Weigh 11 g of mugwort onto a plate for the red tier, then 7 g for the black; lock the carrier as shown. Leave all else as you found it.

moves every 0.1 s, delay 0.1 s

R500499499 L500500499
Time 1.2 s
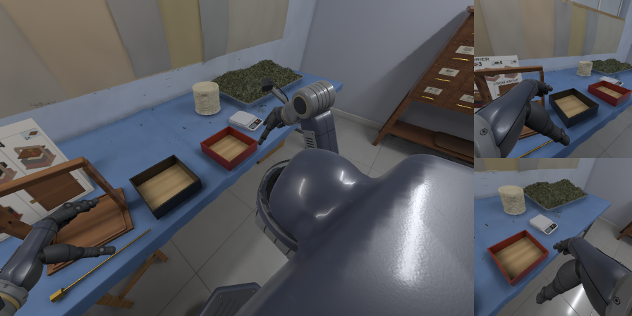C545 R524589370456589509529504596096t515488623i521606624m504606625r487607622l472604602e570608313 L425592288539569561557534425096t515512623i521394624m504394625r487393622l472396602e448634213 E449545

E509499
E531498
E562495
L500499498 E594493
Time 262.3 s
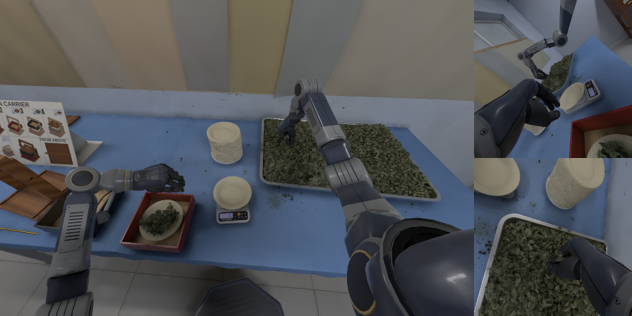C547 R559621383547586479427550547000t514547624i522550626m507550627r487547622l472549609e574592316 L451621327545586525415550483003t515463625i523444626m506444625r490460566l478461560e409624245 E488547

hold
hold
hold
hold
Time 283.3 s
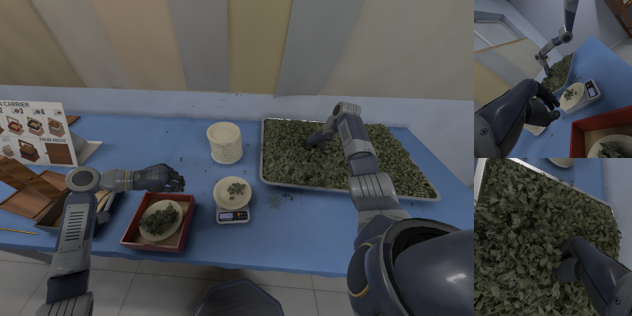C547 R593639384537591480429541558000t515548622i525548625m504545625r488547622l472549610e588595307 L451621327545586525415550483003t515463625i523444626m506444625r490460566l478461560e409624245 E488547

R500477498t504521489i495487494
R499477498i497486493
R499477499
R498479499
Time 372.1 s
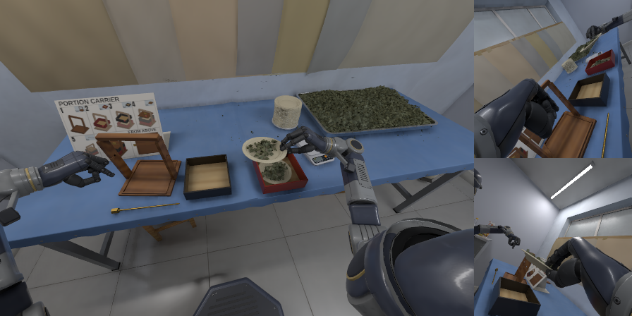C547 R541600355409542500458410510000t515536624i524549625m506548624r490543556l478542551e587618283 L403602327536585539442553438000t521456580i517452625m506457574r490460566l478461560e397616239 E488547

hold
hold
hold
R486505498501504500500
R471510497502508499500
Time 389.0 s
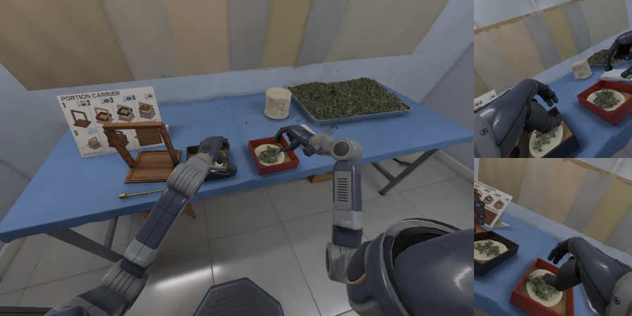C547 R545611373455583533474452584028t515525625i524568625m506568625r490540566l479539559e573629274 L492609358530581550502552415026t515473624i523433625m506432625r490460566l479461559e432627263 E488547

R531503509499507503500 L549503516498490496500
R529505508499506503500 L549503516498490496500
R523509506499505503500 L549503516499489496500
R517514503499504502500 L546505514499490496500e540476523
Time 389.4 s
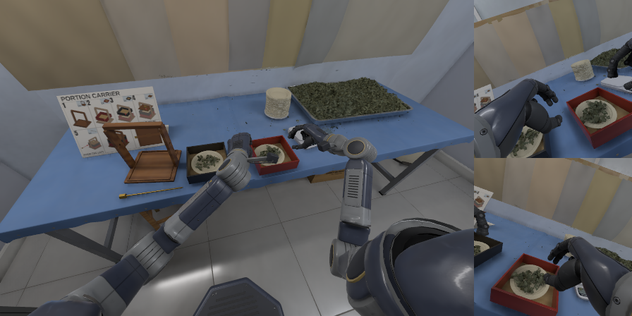C547 R559613378453581536485453587028t515525625i524568625m506568625r490540566l479539559e575627275 L514611366527581552518549415027t515474624i523432625m506432625r490460566l479461559e446619277 E488547

R511519499500502501500 L539511510499492496500e534480515
R506523496500501500500 L528519506500494497500
R503526495500501500500 L516529499
R501527495 L506537495500499499500
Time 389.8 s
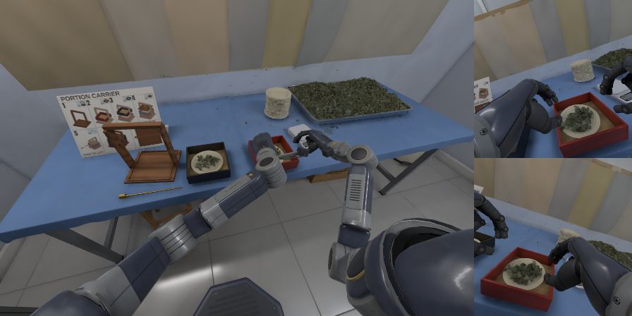C547 R564622379453580537490454588028t515525625i524568625m506568625r490540566l479539559e573629272 L532617371524580554531547417027t515474624i523432625m506432625r490460566l479461559e461611283 E488547

R500528494 L501542493
R500524494 L501537493500500500500
R500513496 L501520495
hold
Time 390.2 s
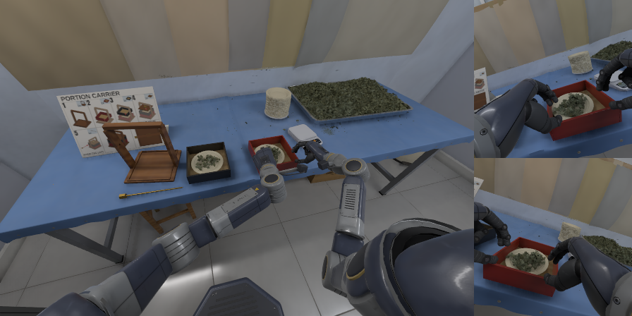C547 R565634377453580537490454588028t515525625i524568625m506568625r490540566l479539559e569632267 L534634369524580555532546417027t515474624i523432625m506432625r490460566l479461559e462615279 E488547

hold
hold
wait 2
R498499499 L498499499
hold
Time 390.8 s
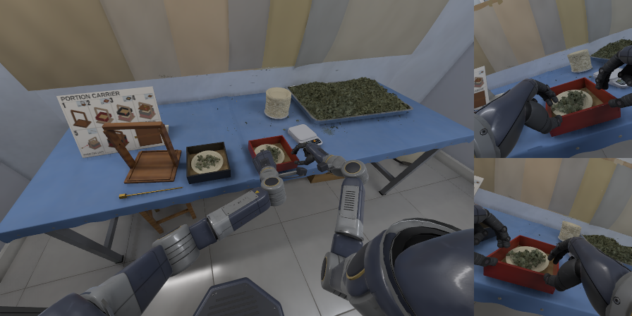C547 R565635376453580537490454588028t515525625i524568625m506568625r490540566l479539559e568632267 L534635369524580555532546417027t515474624i523432625m506432625r490460566l479461559e462616279 E488547

R498498499 L498499499
hold
R499499499
hold
R499503500 L499503499
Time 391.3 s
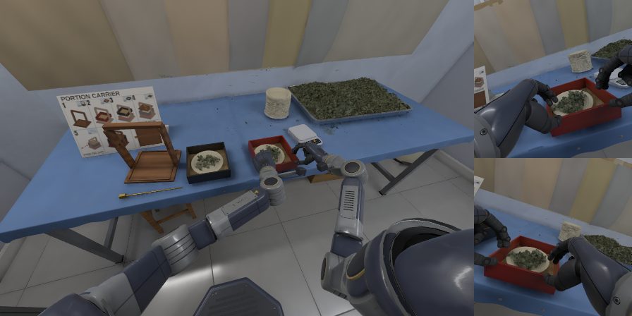C547 R565635376453580537490454588028t515525625i524568625m506568625r490540566l479539559e568632267 L534635369524580555532546417027t515474624i523432625m506432625r490460566l479461559e462616279 E488547

R499509500 L499509500
R499512501 L498513500
R498513501 L498513500
R498513501 L498513501
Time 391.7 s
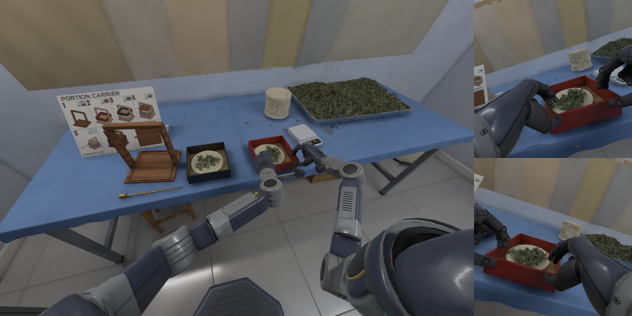C547 R565638377453580537490454588028t515525625i524568625m506568625r490540566l479539559e568632267 L534639369524580554532546417027t515474624i523432625m506432625r490460566l479461559e462616278 E488547

R498514501e502500498 L499512501
R499513501 L498513500500499500500
R499513501 L498513500
R499509500500499499500 L499509500
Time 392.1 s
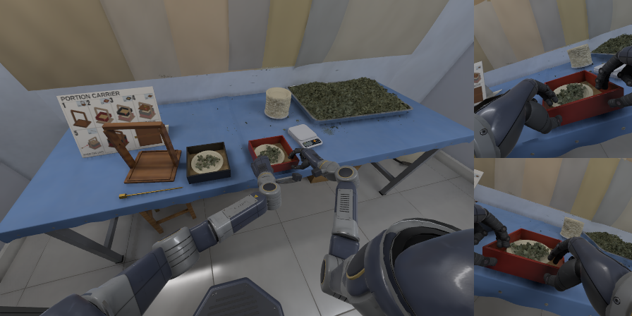C547 R564645378453580537490454588028t515525625i524568625m506568625r490540566l479539559e568632266 L533645370524580555532546417027t515474624i523432625m506432625r490460566l479461559e462617278 E488547

R499503499
hold
hold
Rt500502500i500499500m500499500 L499499499i500499500
Rt500506500i500495500m500495500 Lt500495500i500503500m500504500
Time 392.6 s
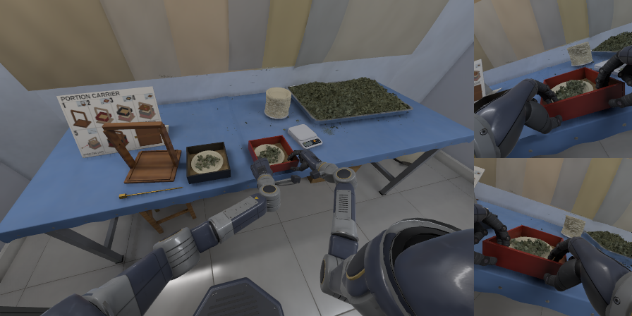C547 R564647378453581536489454588028t515525625i524568625m506568625r490540566l479539559e567632266 L533647370524580555532546418027t515474624i523432625m506432625r490460566l479461559e463617277 E488547

hold
Rt500505500i500495500m500495500 Lm500504500
Rt500505500i500495500m500495500 Lt500496500i500504500m500504500
Rt500500499i500495500m500495500 Lm500504500
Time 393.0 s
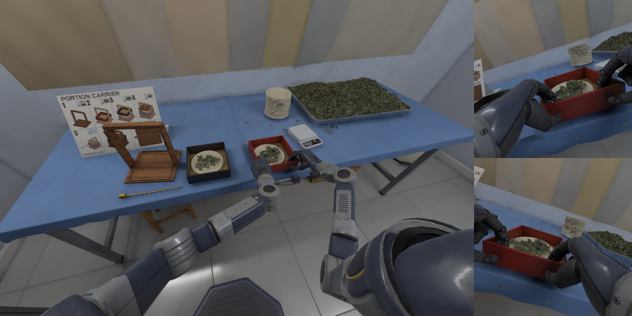C547 R564647378453581536489454588017t515531625i524563625m506563625r490540566l479539559e567632266 L533647370524580555532546418019t515470624i523435625m506436625r490460566l479461559e463617277 E488547

Ri500495500m500495500 Lt500497500i500504500m500504500
Rt500498500i500495500m500495500 Lt500497500i500504500m500505500
Ri500494500m500495500 Lt500496500i500504500m500504500
Rt500499501i500494500m500494500 Li500504500m500505500
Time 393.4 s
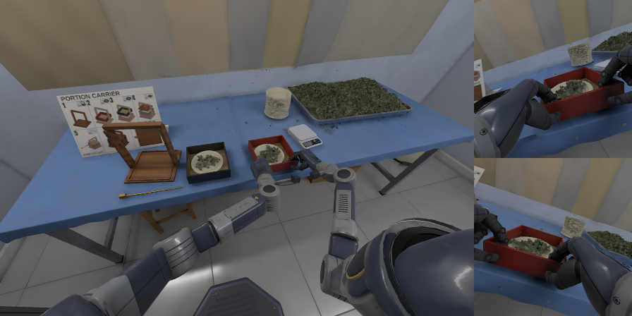C547 R564647378453581536489454588011t515531624i524556626m506556626r490540566l479539559e567632266 L533647370524580555532546418010t515466624i524440625m506441625r490460566l479461559e463617277 E488547

Rt500502499i500498499m500499499 Lt500501500i500504500m500505500
Rt501508498i499497498m500498498r500500499l500500499 Li500504500m500505500
Rt502517495i498494497m499495497r500500497l500500498 Li500505500m500499500
Rt502522492i497491496m499492495l501500497 Lt500494499i500501500m500502499r500500499
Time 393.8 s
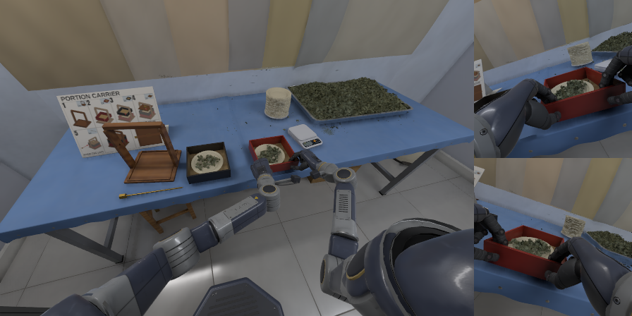C547 R564647378453581536489454588006t515533624i524553625m506553624r490540565l479539559e567632266 L533647370524580555532546418006t515467624i524444625m506446626r490460566l479461559e463617277 E488547

Ri498490496r500500497 Lt501484496i499504498m500506497r500500497l500500498
Rt502519493i498489495m500491495r500500497l501501497 Lt502477492i498508496m499510495
Lt502478491i498510495m499510494r500500497l501500497
Ri497489496r500500497l500500498 Lt502478491i498511496m499512494r500500497
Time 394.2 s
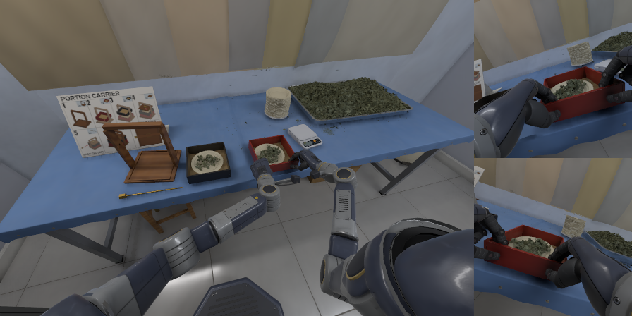C547 R564648378453581536489454588002t515535623i524553625m506552624r490540561l479539555e567632266 L533647370524580554532546417002t516463624i524445625m506446625r490460564l479461557e463617277 E488547

Rt501519493r500501497l500500498 Lr500500497l501499498
Lt502479492i497511496r500500497l500500498
Lr500500497l500500498
Rr500501498l500501498
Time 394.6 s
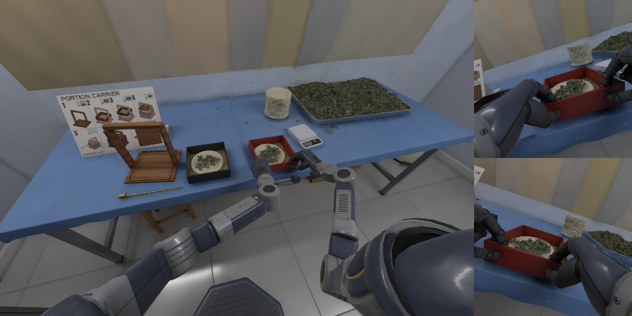C547 R564647378453581536489454588002t515535623i523553625m507552624r490541558l479540553e567632266 L533647370524581554532546417002t515463624i524445625m506447625r490460560l479460555e463617277 E488547

Lr500499497l500499498
hold
Rm498491495r499501499l500501499
Lr499499499l500499499
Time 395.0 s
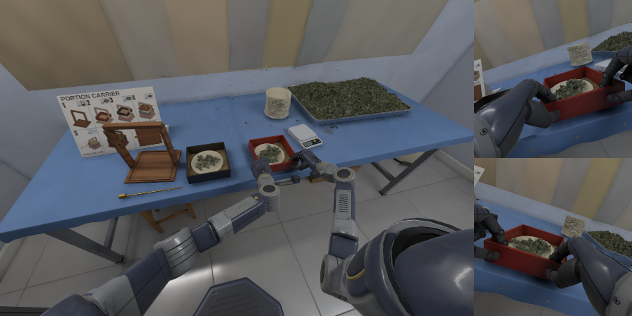C547 R564647378453581536489454588002t515535623i523553625m507551624r490542557l478541551e567632266 L533647370524581554532546417002t515463624i523445625m506447625r490459557l479459552e463617277 E488547

hold
R500498499 L499498499
R500492499 L499493499r500498499l500499499
R500486499 L499486499
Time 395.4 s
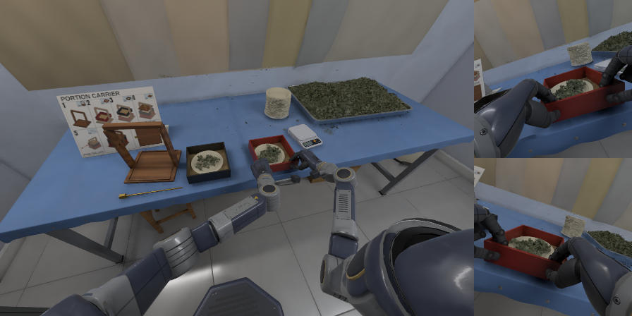C547 R564647378453581536489454588002t515535623i523553625m505551624r490542556l478541551e567632266 L533647370524581554532546417002t515463624i523445625m506447625r490459557l478459552e463617277 E488547

R499480498 L498480497e496497505
R499476496 L497476496
R498471494 L497471495
R497467493 L497467493
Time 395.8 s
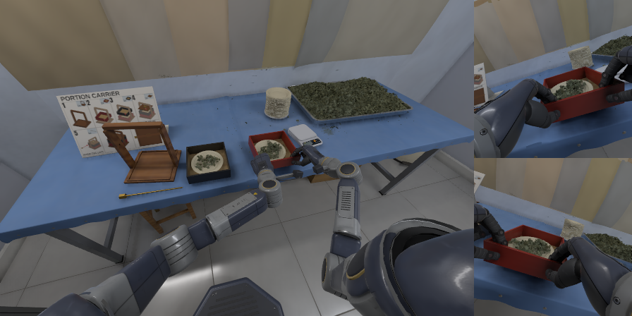C547 R564638377453581536489454588002t515535623i523553625m505551624r490542556l478541551e568632267 L533638369524581554532546417002t515463624i523445625m506447625r490457556l478458551e461616279 E488547

R497463492 L496464491
R497462491 L495462491
R496462490t500519493i498490496r500501499 L495462491
R496464491 L496464491
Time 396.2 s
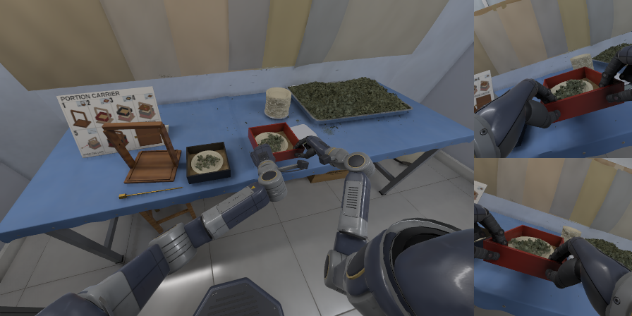C547 R562623374453581536489454588002t515535623i523553625m505551624r490542556l478541551e570631268 L531623366524581554532546417002t515463624i523445625m506447625r490457556l478458551e460615280 E488547

R498477494 L497476494
R499491497
hold
hold
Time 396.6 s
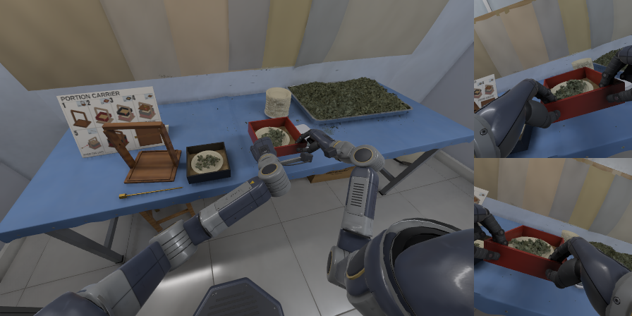C547 R561615372453581536489454588002t515535623i523553625m505551624r490543556l478542550e572630270 L531615365524581554532546417002t515463624i523445625m506447625r490457556l478458551e461614281 E488547

hold
R483498489501501500500 L482498490501501500500
R466499480501502500500 L464498481
R458498476501502500500 L457498477500502500500e468521479
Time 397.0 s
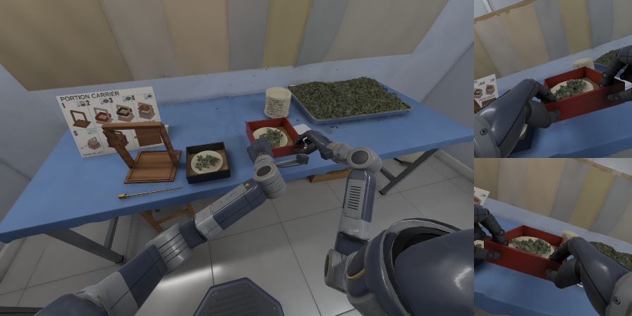C547 R556615369454581537490454588002t515535623i523553625m505551624r490543556l478542550e570631268 L525615362524581554531546417002t515463624i523445625m506447625r490457556l478458551e457616279 E488547

R459498476501502500500 L457499478500502500500e470519477
R460499477 L459499480
R461499478500502500500t499518493m500490494 L460499480501501500500
R461499477 L460499479501502500500
